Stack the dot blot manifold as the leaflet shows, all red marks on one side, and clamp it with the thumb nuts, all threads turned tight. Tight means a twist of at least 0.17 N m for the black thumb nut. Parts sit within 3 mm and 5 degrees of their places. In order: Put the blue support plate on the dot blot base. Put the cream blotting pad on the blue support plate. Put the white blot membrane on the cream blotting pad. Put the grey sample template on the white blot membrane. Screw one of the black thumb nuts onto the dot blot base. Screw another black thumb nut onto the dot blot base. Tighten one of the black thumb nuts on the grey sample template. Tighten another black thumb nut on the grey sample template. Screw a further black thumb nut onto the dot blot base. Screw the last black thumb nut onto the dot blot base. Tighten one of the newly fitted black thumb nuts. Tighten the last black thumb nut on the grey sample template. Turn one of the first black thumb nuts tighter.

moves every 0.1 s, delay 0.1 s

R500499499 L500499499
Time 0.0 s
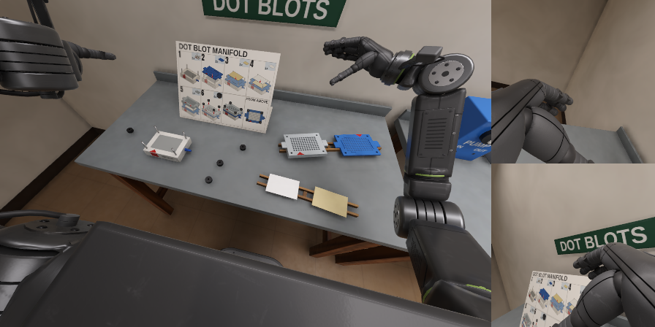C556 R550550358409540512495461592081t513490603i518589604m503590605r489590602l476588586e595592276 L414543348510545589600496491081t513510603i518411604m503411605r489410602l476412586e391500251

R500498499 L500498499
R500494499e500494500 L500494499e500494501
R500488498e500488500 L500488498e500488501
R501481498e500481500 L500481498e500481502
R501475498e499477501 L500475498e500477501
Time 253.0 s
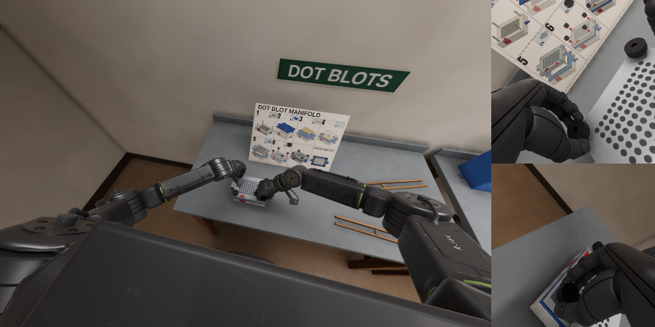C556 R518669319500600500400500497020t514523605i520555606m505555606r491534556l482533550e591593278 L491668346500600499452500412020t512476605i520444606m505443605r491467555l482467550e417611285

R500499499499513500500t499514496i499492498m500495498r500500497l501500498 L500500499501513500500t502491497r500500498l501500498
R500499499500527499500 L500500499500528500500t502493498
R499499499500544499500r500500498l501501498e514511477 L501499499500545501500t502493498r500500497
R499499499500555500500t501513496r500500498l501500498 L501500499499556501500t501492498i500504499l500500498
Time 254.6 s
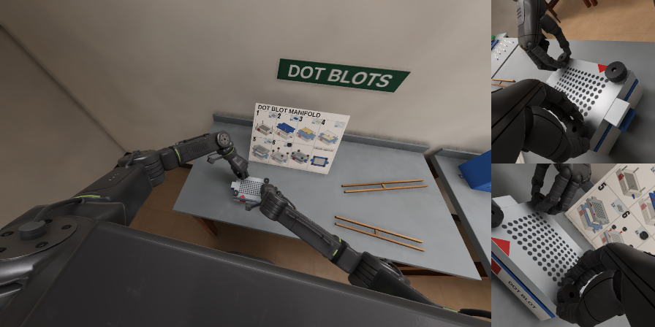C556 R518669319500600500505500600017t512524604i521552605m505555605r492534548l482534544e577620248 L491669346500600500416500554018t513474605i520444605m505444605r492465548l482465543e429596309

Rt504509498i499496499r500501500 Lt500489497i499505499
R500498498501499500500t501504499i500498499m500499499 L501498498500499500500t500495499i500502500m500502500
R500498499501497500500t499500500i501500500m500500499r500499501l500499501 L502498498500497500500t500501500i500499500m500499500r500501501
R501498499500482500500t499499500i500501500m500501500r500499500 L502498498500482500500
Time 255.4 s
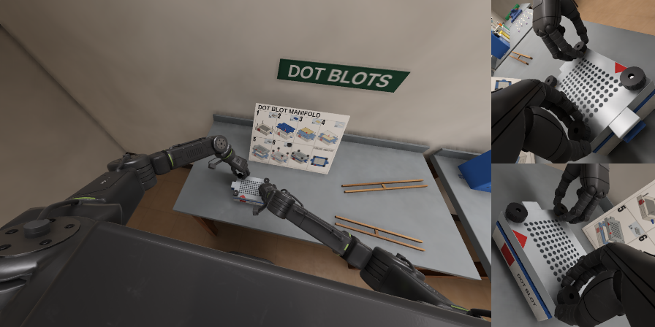C556 R517668319501600500460500592023t512521605i521555605m506558605r492534548l481534544e589612256 L491668346498600500401498512024t512478605i520441605m505441605r492466548l482465543e418596304

R502499499499431501500t500501500i499501500m500499500r500499507l501499507 L502499497500432498500t500500499i500502500m500501501r500501506l501502506e482530458
R504499501499432501500t500505500i499495500m500495500r500500507 L502498498501432498500t500493500i500505500m500504501r500501507l500502506
R505498502500435500500t500505500i499495500m500495500 L500498500502432499500t500495500m500505500r500500505
R503497502500448501500t500504500i500495500m500495500l500500501 L499498501502444499500t500496500i500506500m500506499l500500502
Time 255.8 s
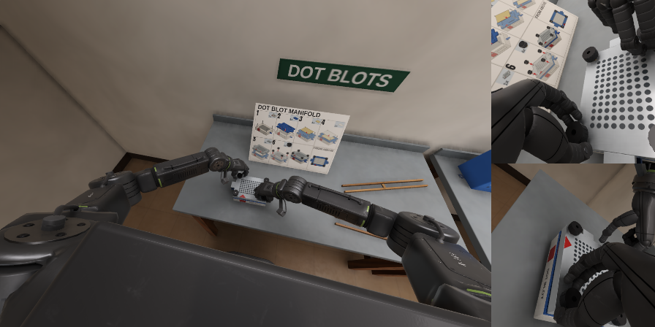C556 R518669318502600500406502534023t512521604i520556605m506557605r492534554l482533550e594594274 L492668345499600498422498438023t513477605i520442605m505442606r492467554l482467549e415607289

R500497501500467502500t500504500i500495500m499500500 L499499501502464499500t500501500i500505500m500506500
Rt500501500i500499500m500501500 Li500506500m500501500
R500499499499497501500t500504499i500499499m500498499 L499500499501497501500t501495499i500501499m500501499
R500499499499510500500t500508498i499497499m500496499r500500498l500500498 L499500499501510501500t502489497i499502498m500502498r500500499l500500499
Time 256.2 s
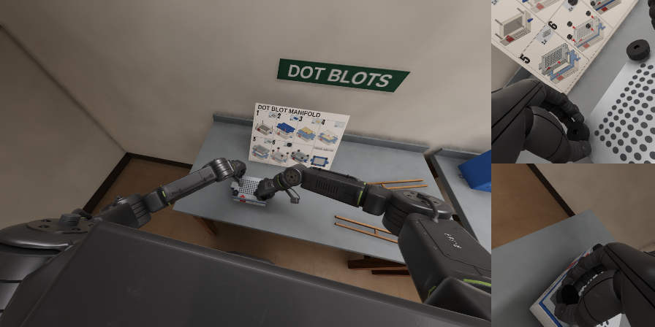C556 R518668319500600501400500497020t513522605i520554606m505556605r492534555l482533550e591592278 L491668346501600499453500412021t512479605i520446606m505444606r492466555l482467550e418613283

R500500499500525499500t500511497i499495498m500494498 L499500499500525501500t502487496i499504498m500504498r500500497l501500498
R499500499500541499500r500500498l501500498e513510479 L500499499500541500500t502491498i499504499
R499500498500554500500t500511497i499494498m500494498r500500498l501500498 L500499499500554500500t501491498i499505499l501500498
R499499499501562501500i499495499r500500498 L500499499500562500500t500490498i499506499m500505499r500500498l500500498
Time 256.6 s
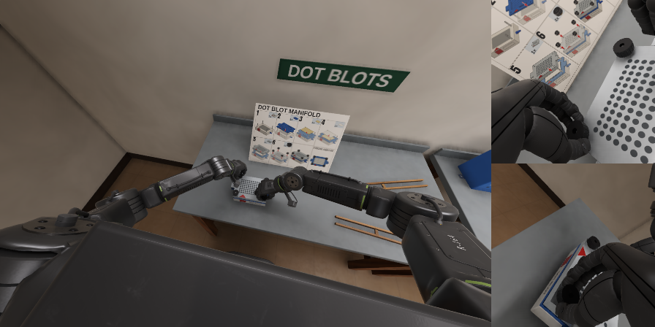C556 R518668319502600500404502527018t513523604i520552605m506554605r492534553l482533548e595595273 L492669346499600500428499431018t513476604i520445605m505444605r492466553l483467548e414605291

R500499500502566501500r500500498l500500498 L499499500500565500500t501489497r500500498l500500498
R501498500502567501500t503512497r500500498l500500498 L499499500500565499500t501488497r500500498l500500498
R501499500502566500500 L500498500499564498500i499506498r500500498l500500498
R501499500501560500500r499500498l500500498 L501498500499558498500m500505498r500500498
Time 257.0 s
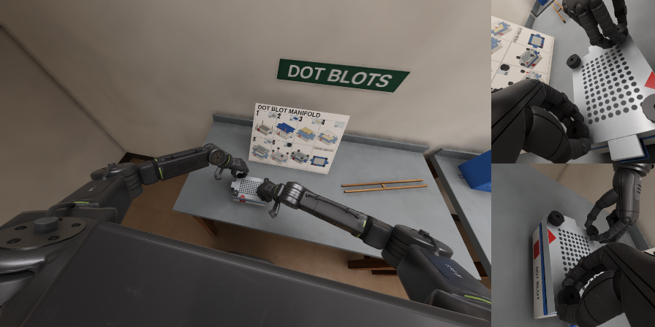C556 R518668319500600499448501586017t511524604i520552605m506555605r492534550l482533546e589612256 L491669346498600501400498499018t514475604i520445605m505445605r492466551l482467546e418597303

R501499499501550499500t502510497 L501498499499549499500t499489497
R501499499501534499500t501505499i500498499m500497499r500500499 L501498499499534499500t499495498i500503499m500502499
Rt499500500i500501500m500501500r501500501l500500501 L501498499500517500500t499500500i500500501m500499500r500500501l500500501
R501499498500492499500t500499500 L501498499500492501500t500501500i500499500m500499500
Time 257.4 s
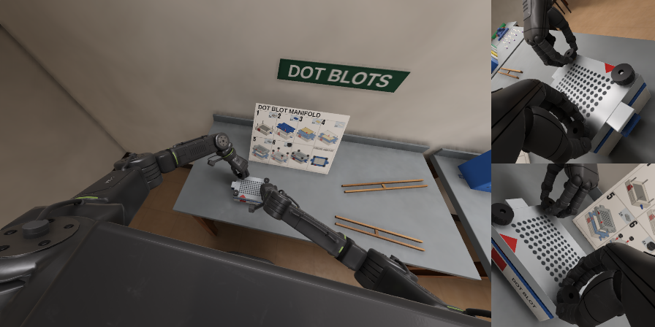C556 R518668319500600500500500600018t512523604i520553605m506555605r492534549l482533544e578620249 L491668346501600500414501551018t514476604i520445605m505445605r492466549l482467545e429597308

R501499498500466500500t500499500i500502500m500502500r500500501 L501499498500466501500t500501500i500498500m500498500
R501499498500445500500t500498500i500502500m500502500e545468526 L500499498500446501500t500502500i500498499m500497500
R500499498499435500500t500497500i500503500m500504500 L500500498500435500500t500503500i500497500m500496500
R501499498499431500500t500494500i500507500m500505500r500500502l500500501 L501499497500432499500t500506500i500495500m500496500r500500502l500500501e466509472
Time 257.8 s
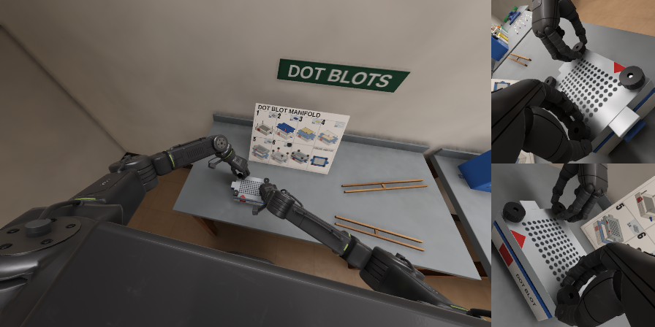C556 R518668319501600500462500592023t512521604i520555605m506557605r492534550l482533546e589612256 L491668346498600500401498514023t514478605i520443605m505442605r492466550l482467546e418598303

R501499499499431501500t500499500i500504500m500501500r500500505l500499503 L502499497500431498500t499502500i500499500m500499500r500500503l500500503
R503499500499432501500t501506500i500495500m500495500l500500504 L502498497501433498500t499494500i500506500m500505500r500500505l500500504
R504498502499435501500t501506500i500495500m499495500 L502498499502434499500t499494500i500506500m500505500
R503497502500446502500t500506500i500495500m499495500 L500498500502443499500t500494500i499506500m500505500
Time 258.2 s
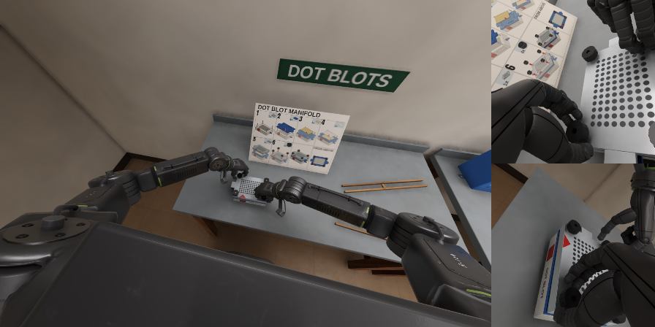C556 R518669318502600500407502536023t513521604i520556605m506557605r492534554l482533549e594594274 L491668346499600498421498439023t513478605i520443606m505442605r492467554l482467549e414606291

R500497501500464502500t500499500i500495500m500499500 L499499501502462500500t500495500i499506500m500505500
Rt500502499i500498499m500498499 Lt500500499i500506500m501500500
R500498500500496501500t500507498i499498499m500497499r500500499l501500499 Lt500497499i500502499m500502499
R500499499499507500500t500512497i499497499m500496498r500500497l501500498 L499500499501507500500t501492498i499503499m500504498r500500499
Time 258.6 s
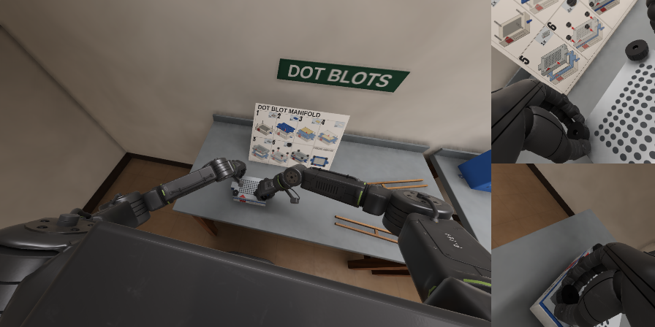C556 R518668319500600501400500497020t513522604i520553605m505555605r492534555l482533550e591592279 L492668346500600500452500412019t512478605i520448606m505444606r492467556l482467550e418612284

R500499499500522500500t500508498i499497499m500497499 L499500499500521500500t502487497i499504498m499506498r500500497l500500498
R499500499500537500500t500508498m500496499l500500498e513505484 L499500499500537500500t501489498i499504499m500505499l501500498
R499500499500550500500i500496499r499500498l500500498e512521469 L499500499500551500500t501489497i499505498m500505498
R498499499500558501500t501509498m500495498r499500498 L499500499500559500500t500488497i499506498m500505498r500500498l501499498e494463541
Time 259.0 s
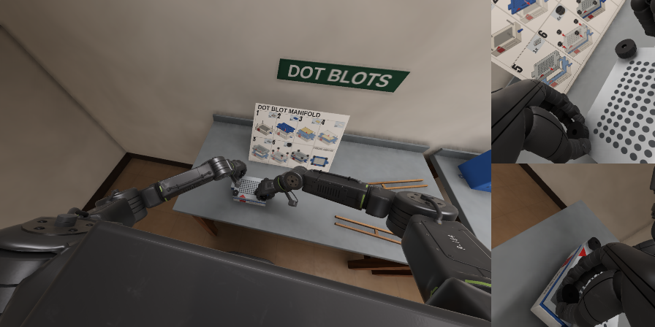C556 R518669319501600500403501524018t513524604i520554605m505555605r492534552l482533547e595594274 L492669346499600500430499428017t513476605i520448606m505445605r492466553l482467548e414605291

R499499499501564501500t501511497i499496499r500500498l500500498 L498499500500563500500t500488496m500506498r500500498l500500498
R500499500502567500500t502512497m500495498r500500498 L499499501500564499500r500500498l500500498
R501499500502567500500i499496499r500501498l500501498 L500498501500565499500r499500498l500500498
R501499500501562500500t503512497m499494498r500501498 L500498501499561498500t498489497r499500498
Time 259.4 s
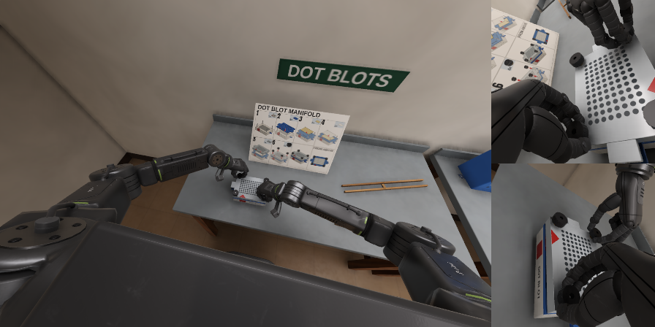C556 R517668319500600499444501583017t511524604i520553605m506555605r492534550l482533545e589611257 L491669346498600500400498493016t514475604i520447605m505445605r492467551l482467546e417597303

R501499500501553500500 L501498500499552498500
R501499499501540499500t502507498i500497499m500496498e467520486 L501498500499539499500t499493498i499504499m500503499r500500499
R501498499t500501500i500499500m501500500r500500501 Lt500499500i500501500m500501500r500500501
R501498499500500499500t499499500i500501500m501501500l500499501 L501498499500501500500t500501500i500499500m500499500l500500501
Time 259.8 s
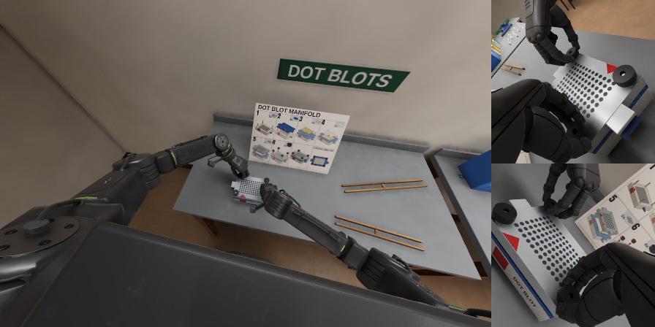C556 R518668319499600500499500600018t513524604i520553605m505555605r492534548l482534544e579619250 L491669346500600500413500549017t514475604i520447605m505445605r492467549l482467545e429597308

R500499499500473499500t499499500i499502500m500502500 L501498499500474501500t500501500i500499500m500498500r500500501
R500499498500451500500t499499500i499503500m500502500 L501499499500452501500t499502500i500498500m500498500
R500500498500439500500t499498500i500503500m500503500 L500499499500439501500t499502500i500497500m500497500
R501499498499434501500t499495500i500506500m500504500r500500502l500500501 L500499498501435499500t499506500i500492500m500495500r500500501l500500501
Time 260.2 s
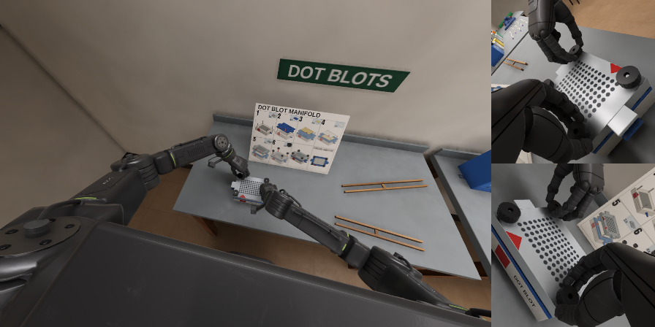C556 R518668319501600500468500595023t512521605i519556605m506557605r492534549l482533545e588613255 L491669346498600500402498519022t515478605i521444606m505443606r492467550l482467546e420598304

R501500499499432501500t500495500m500504500l500500503e531444556 L501499498501434499500t499505500i499492499r500500502e474515469
R502499499499432501500t501506500i500495500m499495500r500499506l501499505 L503498498501434498500t498495500i499506500m500506500r500499505l501501504
R504498501499434501500t501507500i500495500m499495500 L502498499501434498500t499494500i499506500m500506500
R504497502500440501500i500495500 L500498500502437499500t499494500m500506500
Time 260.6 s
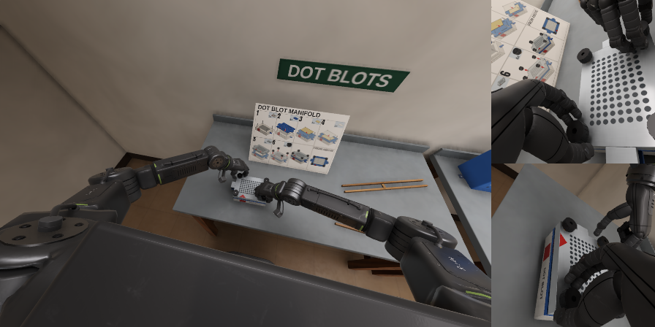C556 R517669318501600500410501543024t512521605i520557605m505558605r492534553l482533549e595595273 L491668346499600498416498446025t513479605i520442606m505442606r492467554l482467548e414605292

R501496502500457502500t500500499i500495500m500499500 L499499500502454499500t500499499i500506499m500501499r500500501l500500501
R499497500500475502500t499502499i500499499 L499499500502474500500i500506499
R499498500500491501500t500507498i500497499m500497499r500501499l500501499 L499500500501491501500i500506500
R500499499500502500500t500513497i499496498m500495498r500500497l500500498 L499500499501502501500t501495499i500501499m500503499
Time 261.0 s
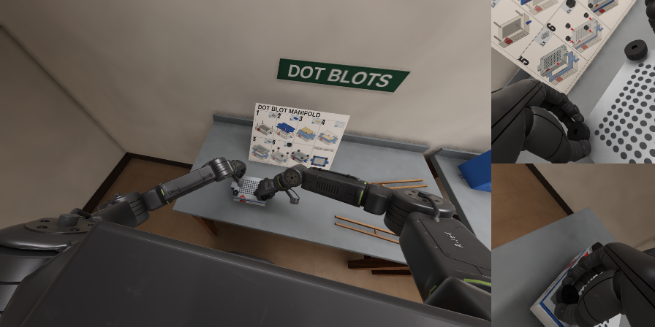C556 R518668319500600500400500497020t513522604i520554605m505556605r492533555l482532550e591592279 L491668346501600500452500412020t512478604i520447606m505444605r492466556l482468550e418612284

R500500499500516500500t500508499i500498500m500497499 L499500499500516501500t501490498i499502499m500505499r500500498l500499498
R500500499500531500500t500508498i499497499l501500498 L499500498500531500500t501493499i499501499m500503499l501500498
R499500499500545500500m500497499r500500498l501500498e513515475 L500500498500546500500t500493499i499503499m500503499r500500497l501500498
R498500499500555500500t501509498i499496499m500496499r500500498 L499501499500556500500t500492499i499504499m500504499l500500498
